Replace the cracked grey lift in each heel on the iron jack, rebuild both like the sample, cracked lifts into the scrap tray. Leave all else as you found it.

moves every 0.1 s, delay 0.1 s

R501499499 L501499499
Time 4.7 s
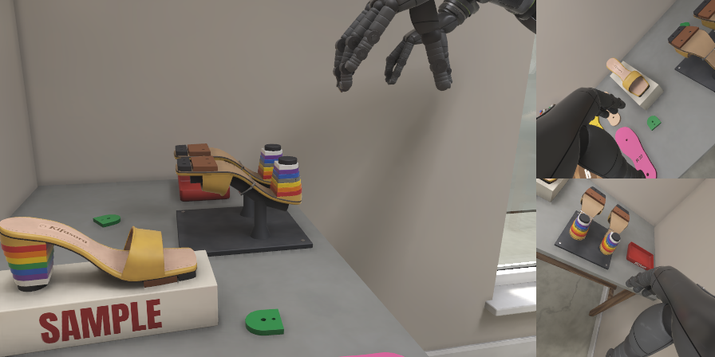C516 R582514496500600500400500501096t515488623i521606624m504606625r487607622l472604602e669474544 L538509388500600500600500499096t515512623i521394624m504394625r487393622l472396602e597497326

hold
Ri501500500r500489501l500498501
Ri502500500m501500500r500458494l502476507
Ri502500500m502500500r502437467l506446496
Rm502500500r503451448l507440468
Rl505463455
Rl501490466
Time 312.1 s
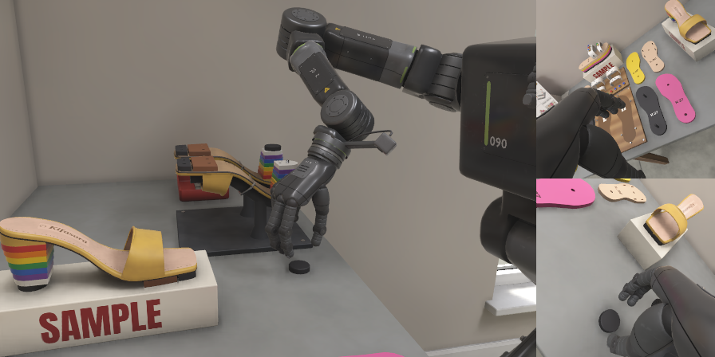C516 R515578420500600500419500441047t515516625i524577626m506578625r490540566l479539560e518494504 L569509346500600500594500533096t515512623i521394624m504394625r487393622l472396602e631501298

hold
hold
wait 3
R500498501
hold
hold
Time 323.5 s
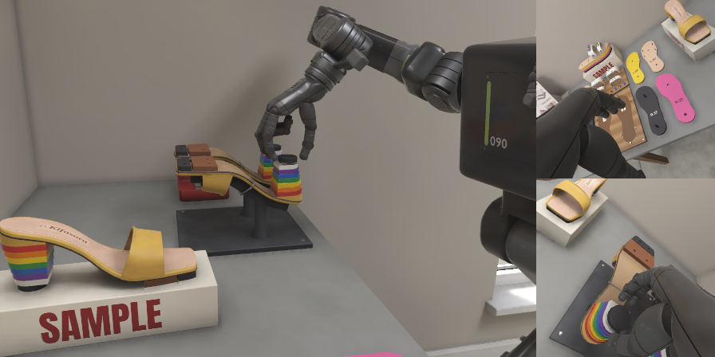C516 R511546453498600500408498461044t515517625i524576625m507576625r490541566l479539559e543493544 L569509346500600500594500533096t515512623i521394624m504394625r487393622l472396602e631501298

R499500500499455500500
R499500500499455500500
R499500500499456500500
R500499500499456500500
R500500500500455500500t500502500m500499500e485513492
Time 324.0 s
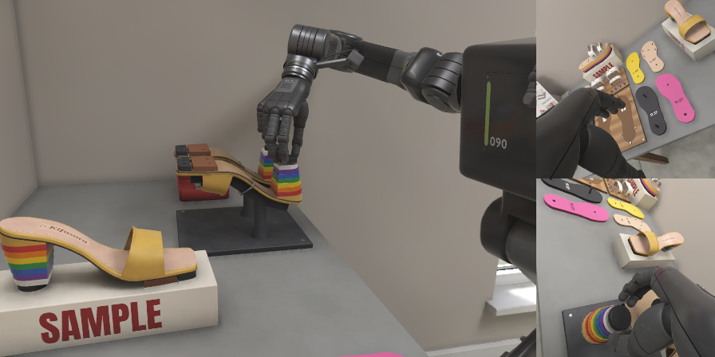C516 R511546453499600499457498410044t515517625i524576625m507576625r490540566l479539559e547500549 L569509346500600500594500533096t515512623i521394624m504394625r487393622l472396602e631501298

R500500500500452500500t500506500i500495500m500495500
R500501500500447500500m500495500
R500499499499449500500t500506500m500495500
R501499499500456500500t500505500i500496500m500495500
R501499500500478500500t500502500i500496500m500495500
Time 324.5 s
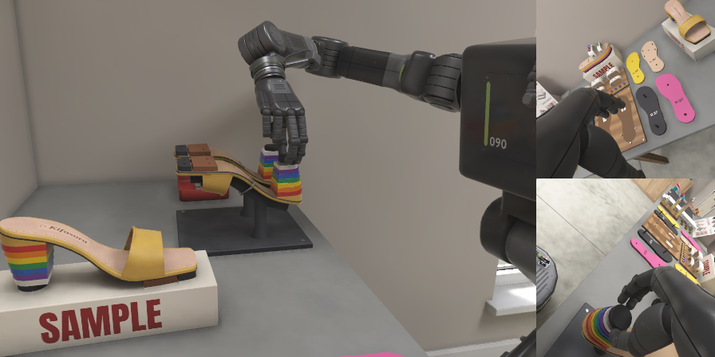C516 R511546453502600498548498412033t515523625i524571625m507570625r490540566l479539559e534504538 L569509346500600500594500533096t515512623i521394624m504394625r487393622l472396602e631501298

R501499500500506500500t500500499i500496500m500499500
R501499501500532501500i500496500
R501499502500547501500t500508499i500499500m500497499e528501528
R501499501500551501500t501512498i499498499m500495498r500500498l500500499
R500499500500549500500t502513498i499496499m499493498r500500497l501500497
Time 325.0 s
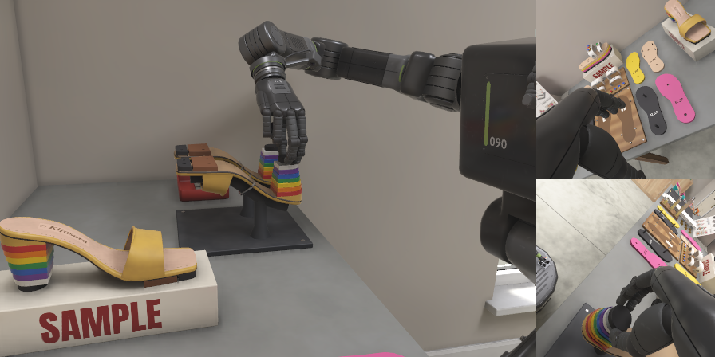C516 R511546453501600499524498403030t515523624i524568626m507569626r490540566l479539559e539505543 L569509346500600500594500533096t515512623i521394624m504394625r487393622l472396602e631501298

R500500500499547500500t502513497i499494498m499492497r500500497
R500499500499545500500r500500497l501500497e512497508
R500499500500545500500r500500497
R500499499500546500500r500500497l500500498
R500499499500547500500
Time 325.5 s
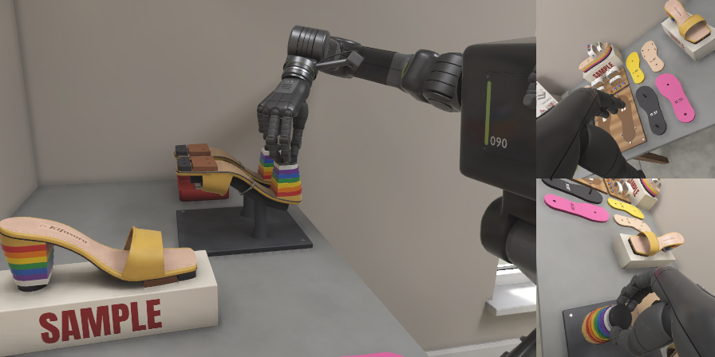C516 R511547453499600499444498417028t516526624i524568625m506568625r490540562l479540555e546504549 L569509346500600500594500533096t515512623i521394624m504394625r487393622l472396602e631501298

R500499500500549500500r500501497l500500498
R500499500500552500500
R500499499500555500500e465470451
R500499499500556500500t500512497r500501498l500501499
R500499500500558500500t500511498i499495499m500493498e471471440
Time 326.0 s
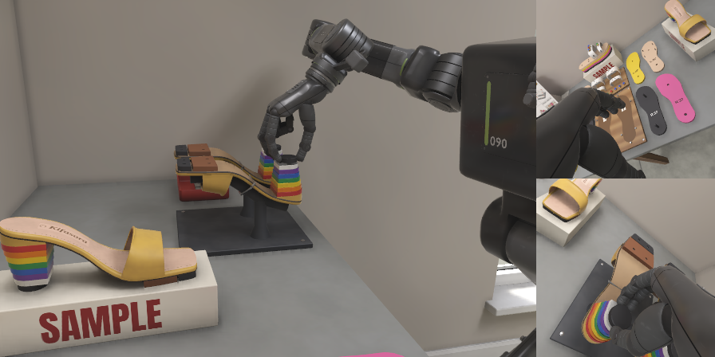C516 R511547453499600500400499491028t516525624i524568625m506568625r490541558l479540553e534494535 L569509346500600500594500533096t515512623i521394624m504394625r487393622l472396602e631501298

R500499500501552500500t500505499i499498500m500497499r500500499e483465445
R500498500501542500500t501500500i500501500m500501500r500499501l500499501e496461454
R500498501500518500500t501499500e504474479
R501499501500489500500t501499500i500502500m500502500r500500501
R501500502500464500500t501498500i500503500m500502500
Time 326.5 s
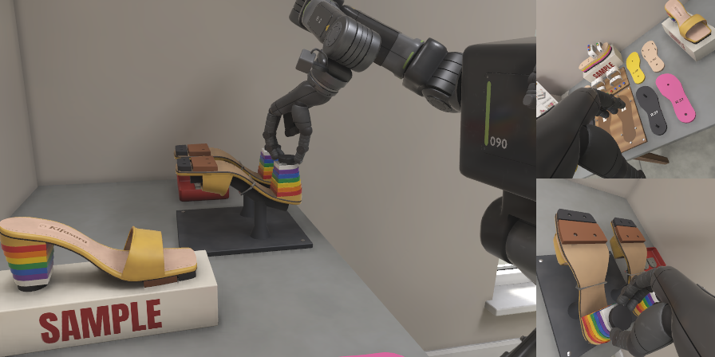C516 R511546452498600501420498560032t515523625i524569625m506570626r491540558l478540553e528478514 L569509346500600500594500533096t515512623i521394624m504394625r487393622l472396602e631501298

R501500502500450500500t500496500i500504500m500503500
R500499502500444500500t500495500i500505500m500505500r500500503l501500502
R500499501500443500500t499496500i500503500r500500504l501499503
R501499501499446500500l500500505
R501499501499450500500
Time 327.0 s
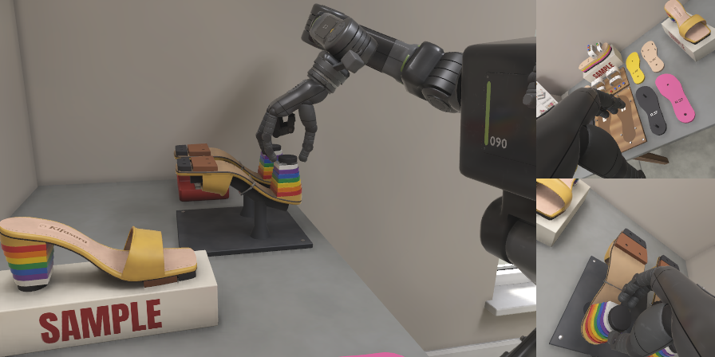C516 R511546453498600501401498484042t516519625i524575625m506575626r491540561l479539555e536489536 L569509346500600500594500533096t515512623i521394624m504394625r487393622l472396602e631501298

R500499501499453500500r499500502l500500503e525524529
R499499500499455500500
R499499500499456500500r500500502
R499499500499456500500r500500502
R499499500499456500500r500500502
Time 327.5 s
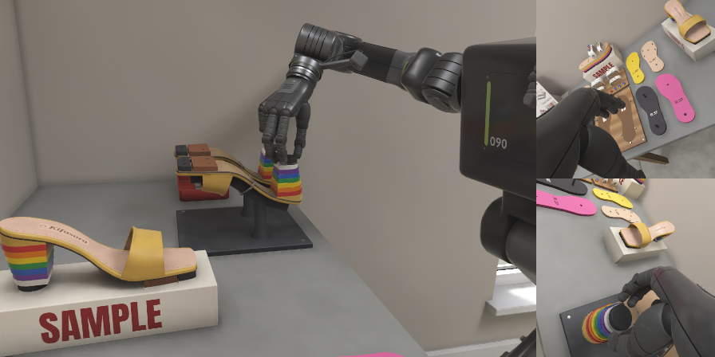C516 R511546453499600499453498412043t515518625i524575625m506576626r490540564l479539559e547502549 L569509346500600500594500533096t515512623i521394624m504394625r487393622l472396602e631501298

R499499500500457500500e485509491
R500500500500453500500
R501500500500446500500t500502500m500498500
R500499499499449500500t500506500i500496501m500494500
R500499499499457500500
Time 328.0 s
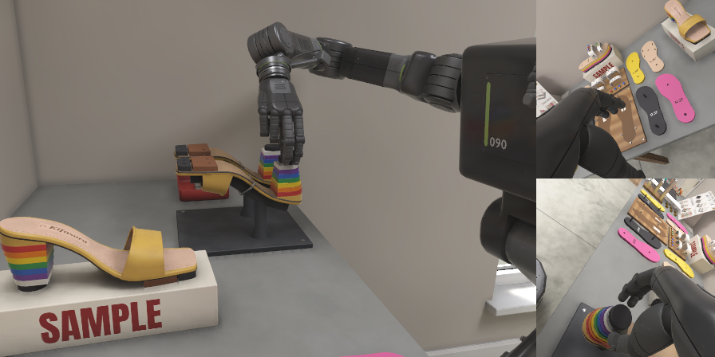C516 R511546453501600499527498404042t515518625i524575625m506576626r490540566l479539559e539504543 L569509346500600500594500533096t515512623i521394624m504394625r487393622l472396602e631501298

R501499500500472500500t500505500i500495500m501494500
R501499500t500505500i500493500m501494500
Rt500500499i500493500m500494500
Ri500493499m500499499
Rt500506499i499498499m500497499
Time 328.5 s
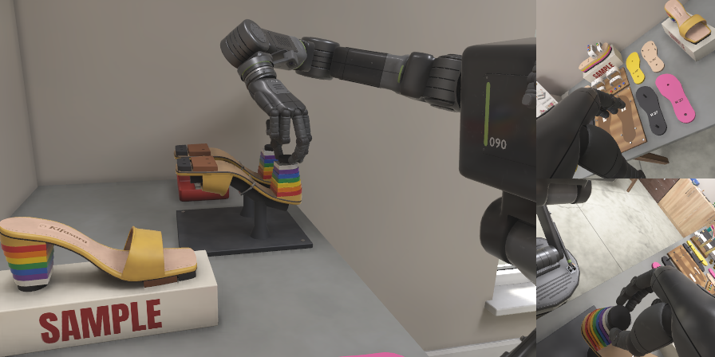C516 R511546453502600498564498423030t515523625i524568626m507568626r490540566l479539559e531505535 L569509346500600500594500533096t515512623i521394624m504394625r487393622l472396602e631501298

Rt500512498i499497498m500496498r500500498l500501498
R500500501500504500500t501515497i499495498m500494498r500500497l501500497
R501499501500516501500r500500497l501501497
R501499501500531501500i499494499r500500497l501501498
R501499501500544500500r500500497l501501498
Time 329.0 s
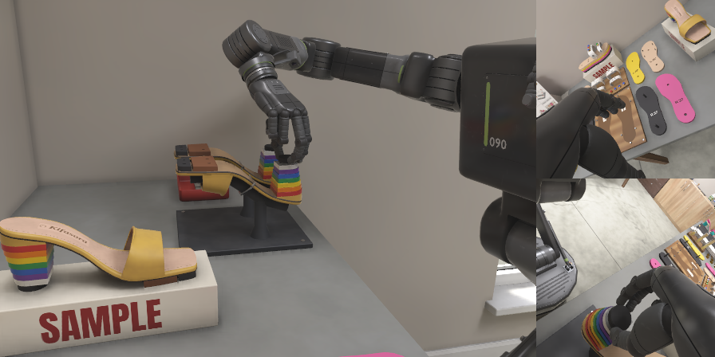C516 R511546453501600499556498418028t515524624i524567625m507567626r490540563l479539557e533505537 L569509346500600500594500533096t515512623i521394624m504394625r487393622l472396602e631501298

R501499501500551500500m499493498l500500498e528501527
R501499500499550500500r500500497l500500498
R501499500499548501500
R501499500500546500500t502512498r500501497l500501498
R500499500500545500500
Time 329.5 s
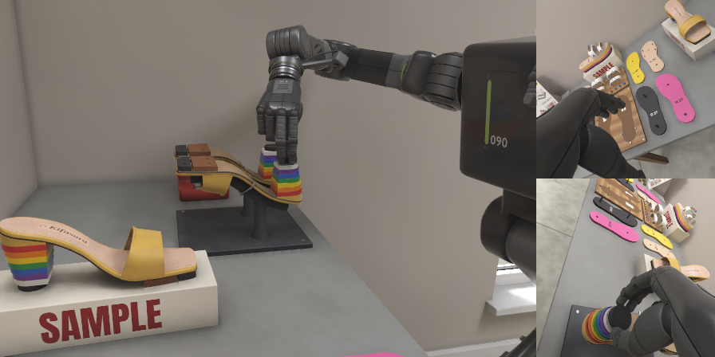C516 R511546453499600498469498405028t514525624i524568626m506568626r490540559l479540553e546506549 L569509346500600500594500533096t515512623i521394624m504394625r487393622l472396602e631501298

R500499500500545500500e497490496
R501499500500546500500r500501499l500501499
R500499500500548500500
R500500500500551500500
R500499500500553500500i499493498m500493497r499501499
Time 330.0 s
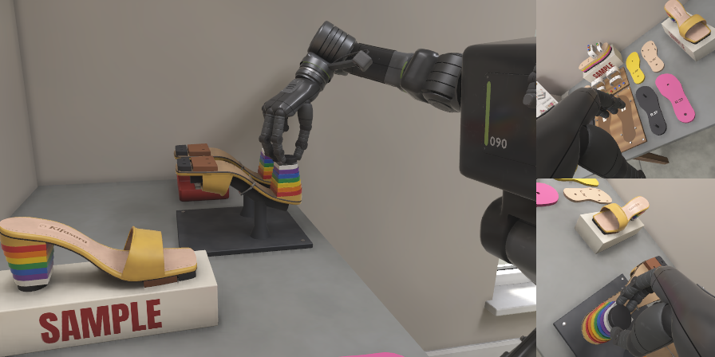C516 R511546453498600499410498457028t515525625i524568626m506568626r490542557l478542551e538499542 L569509346500600500594500533096t515512623i521394624m504394625r487393622l472396602e631501298

R500499499500556500500
R500500499500558500500e468469439
R501499499501554500500t501507499i499497499m500496499e479463442
R501499500501546500500t501501500i500501500m500499500e493458451
R501499500500527500500t501499500i500501500m500501500e502467471
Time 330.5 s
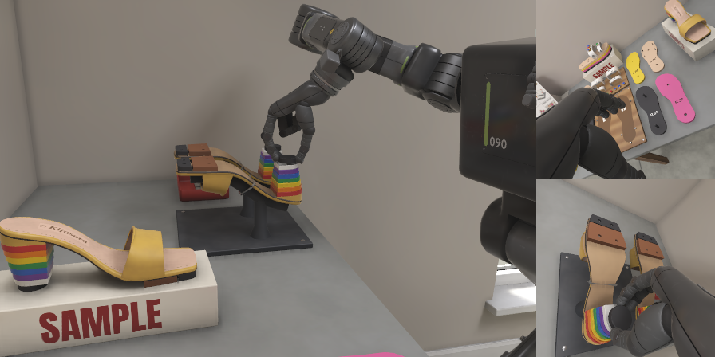C516 R511546453498600501413498550029t514524625i524568625m506568626r490543556l478542551e526482514 L569509346500600500594500533096t515512623i521394624m504394625r487393622l472396602e631501298

R501499501500497499500t501498500i500502500m500501500
R500499502500471499500t501498500i500502500m500501500e511503527
R500499502499453499500t500497500i500502500m500502500
R501499502499445500500t500494500i500506500m500507499r500500502l500499501
R501500502500444500500t500496500m500506500r501498506l501498505
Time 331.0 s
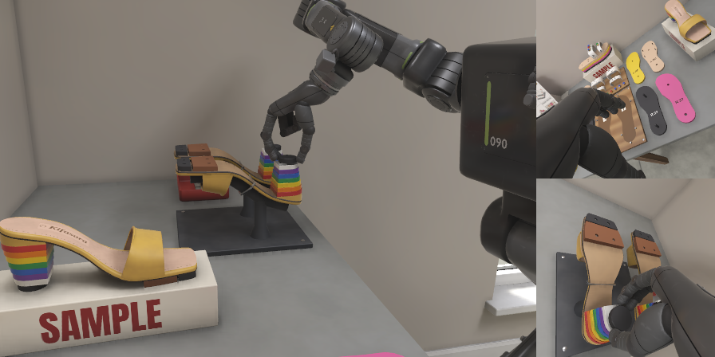C516 R511546453499600500402499520035t515521625i524571625m506571626r490543556l478542551e533485528 L569509346500600500594500533096t515512623i521394624m504394625r487393622l472396602e631501298

R501500501500445501500m500503500r500499505l500499503
R500499500499448500500l501499505
R500499500499452500500i499500500r500500502l501499504
R499499500499454500500r500500502
R499500501499456500500r500500502l500500502
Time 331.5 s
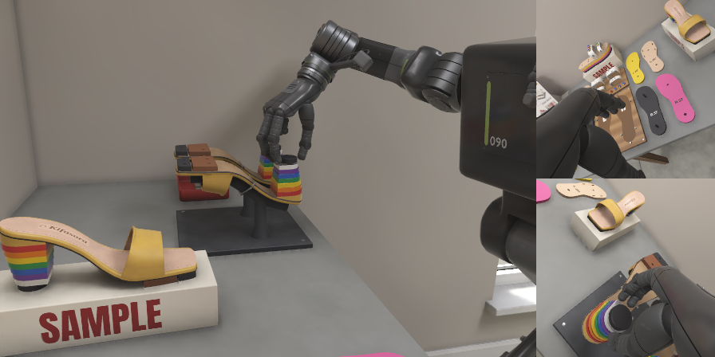C516 R511546453498600500425499433043t515518625i524576625m506576626r490541562l479539558e545500548 L569509346500600500594500533096t515512623i521394624m504394625r487393622l472396602e631501298

R499499501499457500500r500500502l500500501e505508505
R499499500499457500500r500500502
R499499499499456500500e488505492
R500500500500454500500t500506500i500495500m500494500r500499502e480509487
R500500500500450500500r500499501
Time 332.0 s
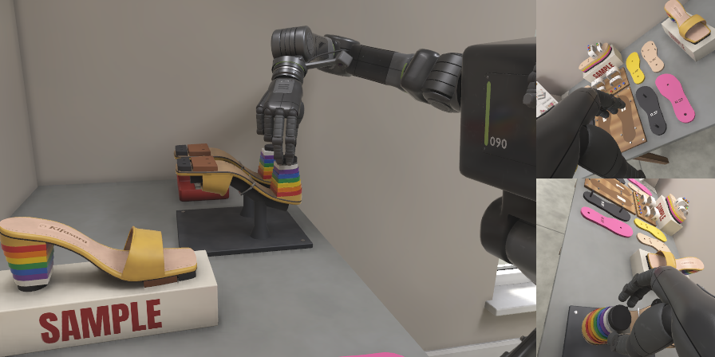C516 R511546453500600498493498400043t515518625i523576625m506576626r490541565l479539559e542504546 L569509346500600500594500533096t515512623i521394624m504394625r487393622l472396602e631501298

R500499500500449500500t500506500i500495500m500494500
R500499499499454500500t500505500i500495500m500494500
R501499499500471500500t500505500i500495500m500499500
R501499500500500500500t500501499i500499500m500498499
R501499501500527500500t499507498i500499499m500497498r500500499e517498519
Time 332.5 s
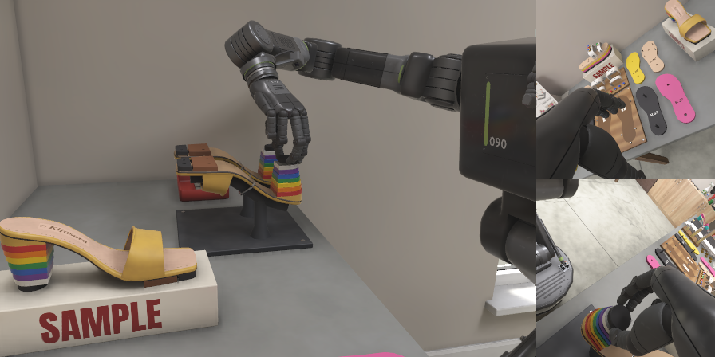C516 R510547453502600499558498419030t516523625i524569626m506568626r490540566l479539559e533505537 L569509346500600500594500533096t515512623i521394624m504394625r487393622l472396602e631501298

R501499502500545501500t500511497i500497499m500495498r500500497l500500498
R502499501500551501500t501514497i499494499m500494498l501500497
R502499500500550500500t502512498i499494499m500493498r500500497
R501499500499547500500r500500497l501501498
R501499500500546500500t503511498r500500497l501500498
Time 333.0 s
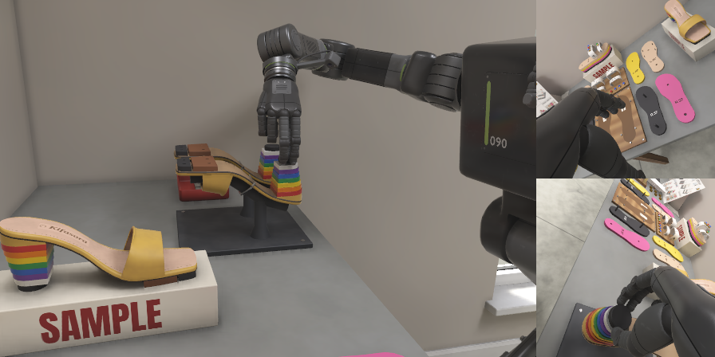C516 R511547453500600499484499401029t514525624i524568625m506568625r490540562l479539556e545506549 L569509346500600500594500533096t515512623i521394624m504394625r487393622l472396602e631501298

R501499500500545501500t503512497r500500497l500500498e505493502
R501499500500546501500
R501499499500547501500r500501497l500500498
R500499499500548500500
R500499499500551500500l500501498
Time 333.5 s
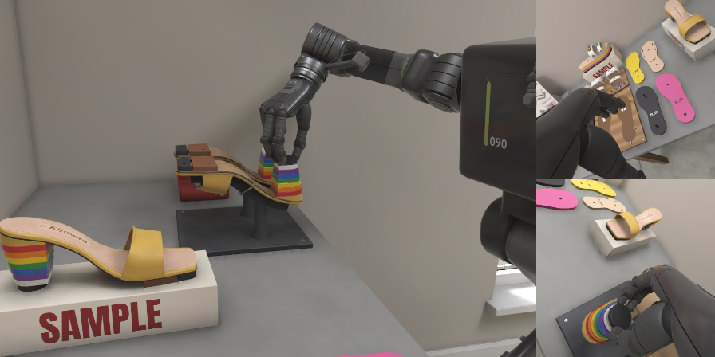C516 R511547453499600499417498444028t515525624i524569625m506568625r490541558l479540553e542500545 L569509346500600500594500533096t515512623i521394624m504394625r487393622l472396602e631501298

R500499499501553500500
R500499499501556500500r500501499l500501499e464470444
R500499499501558500500e469467438
R500498499501554500500t502506499i500497499m500497499e481462441
R500498499502545500500t500501500i500501500m500500501r500499501e493459451
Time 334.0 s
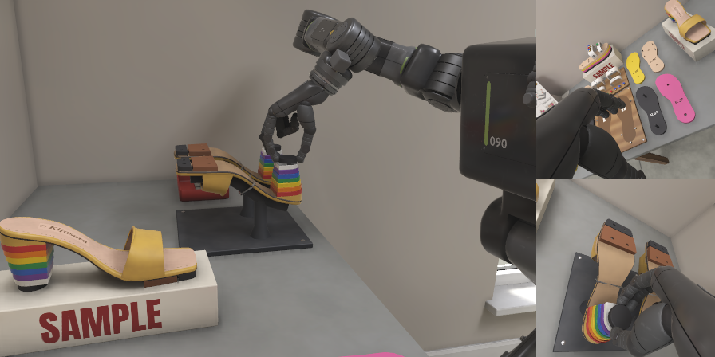C516 R511547453499600499404499527028t515525624i524568625m506568625r490542557l478541552e528489525 L569509346500600500594500533096t515512623i521394624m504394625r487393622l472396602e631501298

R500498500502531500500t500499500m500501500e500467465
R501498500501515500500t501499500i500502500m500501500
R501499501t501498500i500502500m500502499
R500500502500501500500t501497500i500503500m500502499
Rt500495500i500505500m500506499r500500502l500499503
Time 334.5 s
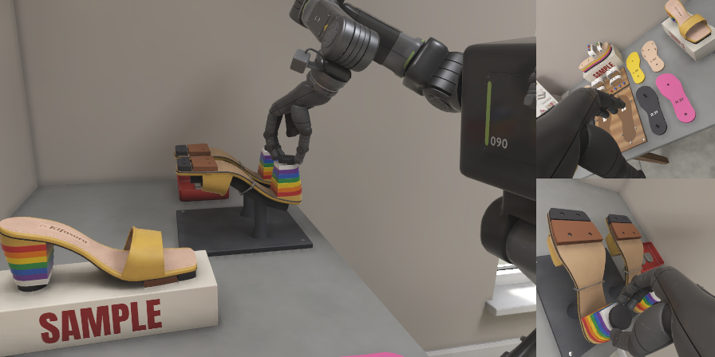C516 R511546453499600501426498567033t515523624i524571625m506571626r491541558l478541552e527477510 L569509346500600500594500533096t515512623i521394624m504394625r487393622l472396602e631501298

Rm500505500
Rt500497500m500503500r499501504
R501499501500499500500r500500504l501498503
R501499501500488500500l501498503
R500499501500475500500r500500502
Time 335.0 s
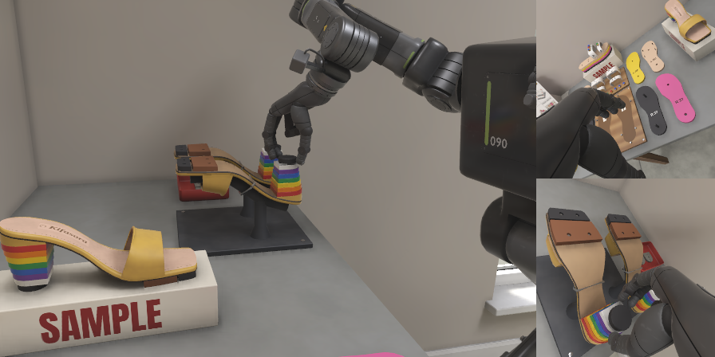C516 R511547453498600501425498566043t515518624i524576625m506576625r490541562l479539556e527478511 L569509346500600500594500533096t515512623i521394624m504394625r487393622l472396602e631501298

R500499502500460500500r500500502l500500502e513511538
R501499502500449500500
R501499502500444500500r500500502e527526560
R501499501499443500500l500501501
R501500501499447500500
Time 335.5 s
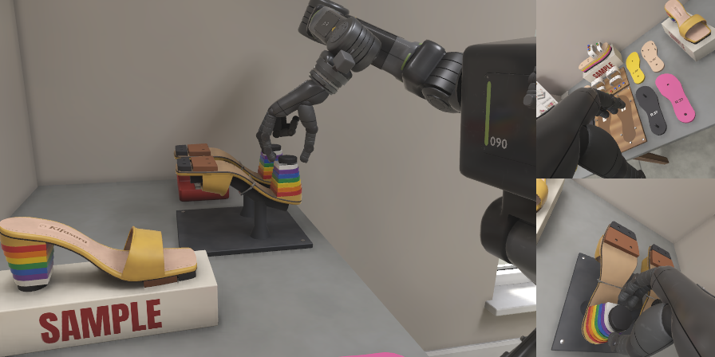C516 R511547453499600501400499491044t515518624i524576625m506576625r490541565l479538559e538488537 L569509346500600500594500533096t515512623i521394624m504394625r487393622l472396602e631501298

R500499501499451501500
R499499500499453501500e523524527
R499499500499455500500
R499499500500456500500
R500500500500457500500
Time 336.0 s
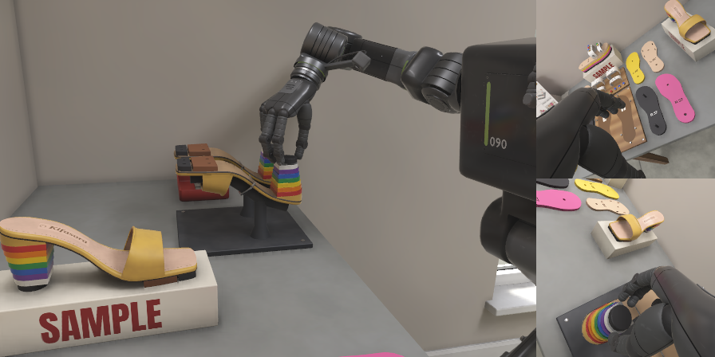C516 R511546453499600499441498419044t515518624i524576625m506576625r490541566l478539559e547500549 L569509346500600500594500533096t515512623i521394624m504394625r487393622l472396602e631501298

R499500500500457500500e492509497
R499500500500456500500t500502500i500498500m500498500e484512491
R500500500500452500500t500505500i500495500m500495500
R501500500500447500500t500505500i500495500
R500498500499450500500t500505500i500495500m500495500
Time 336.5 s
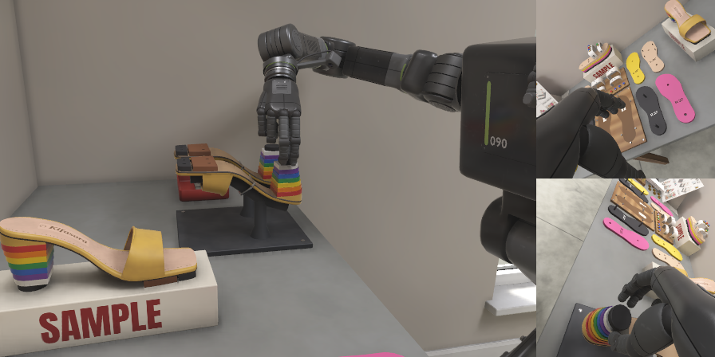C516 R511547453500600499518499402037t515521624i524573625m506573625r490541566l478539559e538504543 L569509346500600500594500533096t515512623i521394624m504394625r487393622l472396602e631501298

R500499499499459500500t500504500i500495500m500495500
R501499500500483500500t500504500i500495500m500495500
R501499500500511500500t500499500i500499500m500495500
R501499501500536500500t500502500i500499500m500499500e521499524
R501500502500549501500t501507499i499496499m500498499
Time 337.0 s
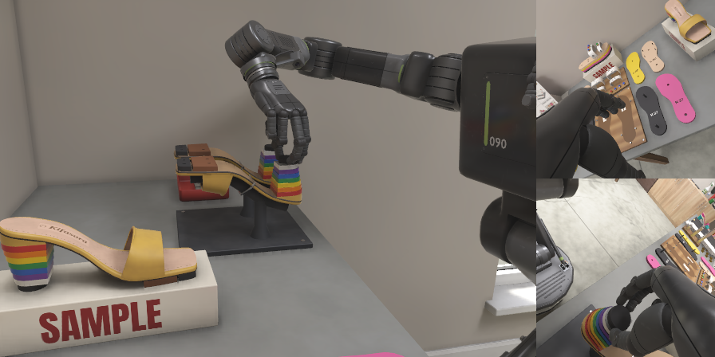C516 R510547453501600498552498414031t515523625i524568626m506568626r490541566l478539559e534505538 L569509346500600500594500533096t515512623i521394624m504394625r487393622l472396602e631501298

R501499501500552500500t502512497i499494498m500496498r500500497l501501498
R501499500500549500500t502513497i499493498m500493497
R500499500500547500500r500500497l501500497
R501499500500545501500r500500497l500500498
R501498500500545501500l500500498e502491500
